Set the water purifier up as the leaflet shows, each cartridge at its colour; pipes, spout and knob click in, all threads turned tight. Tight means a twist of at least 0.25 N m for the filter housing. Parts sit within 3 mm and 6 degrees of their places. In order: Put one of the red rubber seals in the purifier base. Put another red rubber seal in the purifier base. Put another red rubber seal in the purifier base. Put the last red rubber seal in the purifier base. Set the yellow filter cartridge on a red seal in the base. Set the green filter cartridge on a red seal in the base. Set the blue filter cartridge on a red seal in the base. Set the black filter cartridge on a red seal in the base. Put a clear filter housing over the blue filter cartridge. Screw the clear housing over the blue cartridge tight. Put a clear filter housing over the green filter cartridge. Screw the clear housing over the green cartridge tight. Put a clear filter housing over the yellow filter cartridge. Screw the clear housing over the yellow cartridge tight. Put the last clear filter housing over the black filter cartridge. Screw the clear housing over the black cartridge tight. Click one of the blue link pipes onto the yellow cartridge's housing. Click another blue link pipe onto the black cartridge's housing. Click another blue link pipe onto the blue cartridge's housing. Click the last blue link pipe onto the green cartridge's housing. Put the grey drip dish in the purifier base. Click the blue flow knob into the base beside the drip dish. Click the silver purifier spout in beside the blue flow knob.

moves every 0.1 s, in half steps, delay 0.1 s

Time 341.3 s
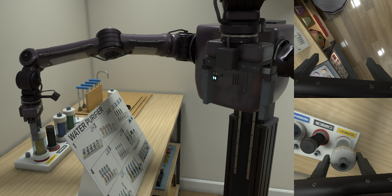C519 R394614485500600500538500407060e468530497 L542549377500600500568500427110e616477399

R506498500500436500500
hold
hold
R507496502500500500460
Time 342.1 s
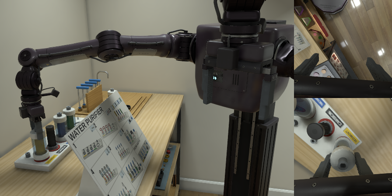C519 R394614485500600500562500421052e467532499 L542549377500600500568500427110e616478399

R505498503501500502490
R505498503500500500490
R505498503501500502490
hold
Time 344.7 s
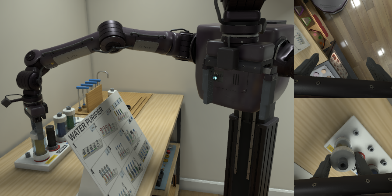C519 R395614485500600500457500590052e469524496 L542549377500600500568500427110e616477399

R502500501500610500500e496506507
R502500501500610500500e496506507
R502500501500610500500e495508510
R502500501500610500500e495508510
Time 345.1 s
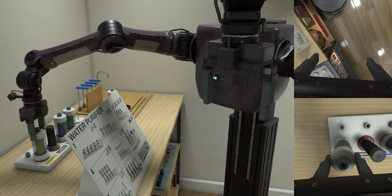C519 R395615485500600500539500592052e469524496 L542549377500600500568500427110e616478399

R502500501500608500500e495508510
R503500503500608500500e496506507
R501500504500610500500
R503500503500602500510
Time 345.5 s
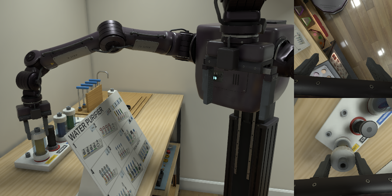C519 R395615485500600500594500534052e469523497 L542549377500600500568500427110e616478399

R503498503500562500508
R503498503500522500500
hold
hold
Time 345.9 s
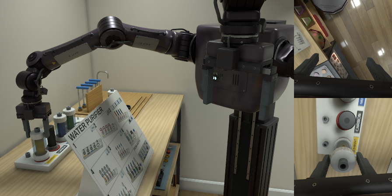C519 R394615485500600500600500495060e470521498 L542549377500600500568500427110e616478399

hold
hold
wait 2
R504498501500454500500
R504498501500406500500
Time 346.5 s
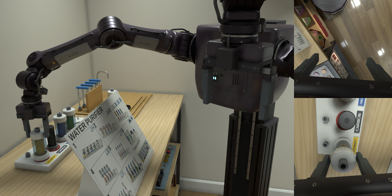C519 R394615485500600500600500495060e470521498 L542549377500600500568500427110e616478399

R504498501500392500500
R504498501500392500500
R504498501498392501500
R504498501498392501500
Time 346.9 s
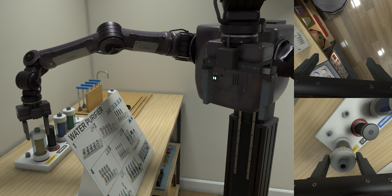C519 R394615485500600500568500573060e468527497 L542549377500600500568500427110e616478399

R505498503500390500500
R506500500500392500500e495518510
R506500500500392500500e497508505
R506496500500390500500e497504503
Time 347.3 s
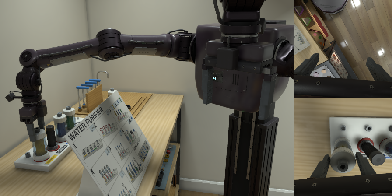C519 R394615485500600500491500600060e468531498 L542549377500600500568500427110e616478399

R507496502500392500500e497506505
R506498500498392501500e497508503
R506498500498390501500e499506502
R504498501500390500500e495506506
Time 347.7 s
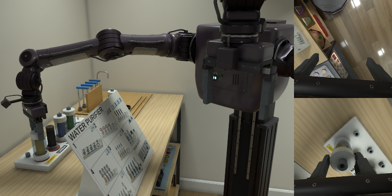C519 R394615485500600500427500569060e468531497 L542549377500600500568500427110e616477398

R505498503500392500500e496504507
R507498502500392500500e499502504
R506496500500390500500e497504503
R506498500500390500500e497506505
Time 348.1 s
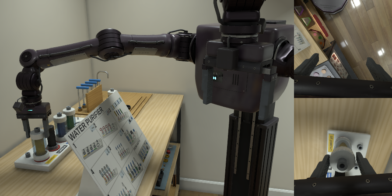C519 R394615485500600500402500482060e468531497 L542549377500600500568500427110e616477399

R507498502500392500500e497510505
R506498500500392500500e497508503
R506498500500390500500e497506503
R506498500500390500500e498506507
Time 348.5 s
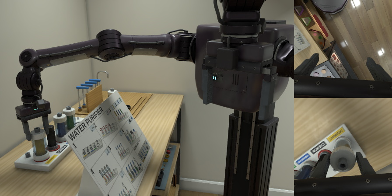C519 R394615485500600500439500421060e468531497 L542549377500600500568500427110e616477399

R505498503500390500500e496506507
R505498503500392500500e495506506
R507498502500392500500e499502504
R506498500500398500500e497504505
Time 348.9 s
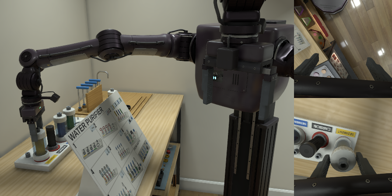C519 R394615485500600500528500404060e468531497 L542549377500600500568500427110e616477398

R506496500500438500500
R507498502500480500500
hold
R506498500500500500460
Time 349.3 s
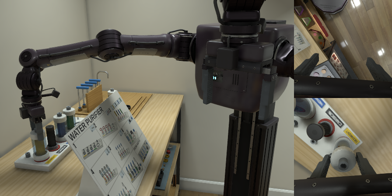C519 R394615485500600500562500422060e468531497 L542549377500600500568500427110e616477399

R506498500500500500460
R506498500500500500460
hold
R505498503500500500460
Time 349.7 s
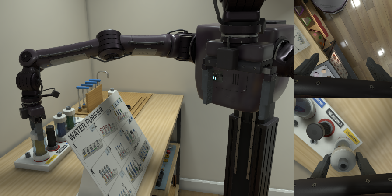C519 R394615485500600500562500422053e468531498 L542549377500600500568500427110e616477399

R505498503500500500490
R505498503501500502490
R505498503501500502490
hold
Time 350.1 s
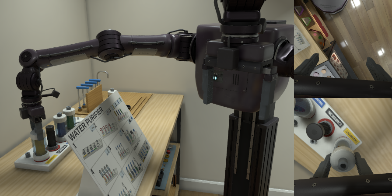C519 R394615485500600500562500422052e468531497 L542549377500600500568500427110e616477399

hold
hold
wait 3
R505498503500544500500e500490506
R505498503500588500500
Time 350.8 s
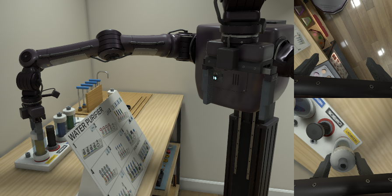C519 R394615485500600500562500422052e468531497 L542549377500600500568500427110e616477399

R505498503500602500500
R505498503500602500500
R505498503500602500500
R505498503500602500500e499500502
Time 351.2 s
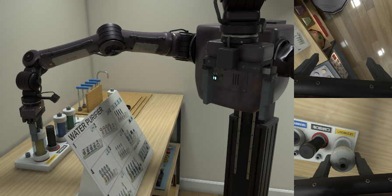C519 R394615485500600500495500400052e469526497 L542549377500600500568500427110e616477399

R504498501500602500500e497510503
R504498501500602500500e497508503
R504498501500604500500e495510506
R504498501500602500500
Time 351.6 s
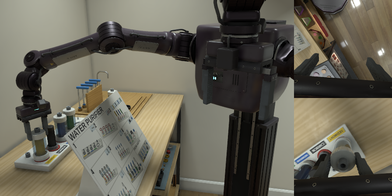C519 R394615485500600500420500440052e469525496 L542549377500600500568500427110e616477399

R504498501500602500500e497504505
R504498501500602500500e495512506
R504498501500602500500e495512506
R504498501500600500500
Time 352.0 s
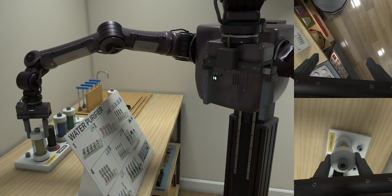C519 R395615485500600500400500504052e469525496 L542549377500600500568500427110e616477399

R504498501500586500500e496508507
R504498501500570500500
R502498501500556500500e495512506
R502498499500544500500
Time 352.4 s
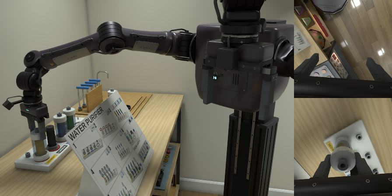C519 R395615485500600500423500564052e469525496 L542549377500600500568500427110e616477398

R502498501500534500500
R502498501500526500500
R502498501500518500500e495510506
hold
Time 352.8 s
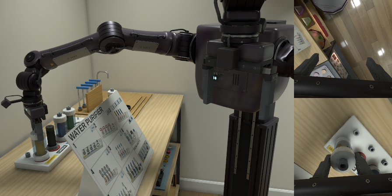C519 R395615485500600500443500582053e469525497 L542549377500600500568500427110e616477399

hold
hold
R504498501500504500513
hold
hold
